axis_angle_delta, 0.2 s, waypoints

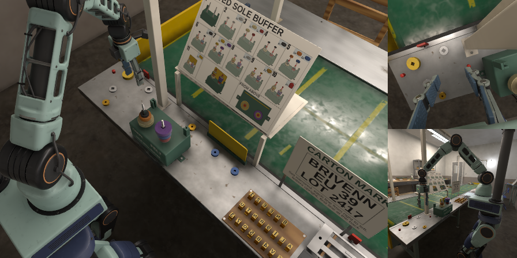R 483 276 152, 7 -1 -100, -4 -100 0, 62. Base. Camera 36 -508 1060, 40 41 -82, 72 -70 0

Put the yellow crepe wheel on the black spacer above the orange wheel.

position: 1.7 4.5 -2.3; rotation: 0.62 0.64 -0.45 1.1
base: 0.0 0.0 0.0
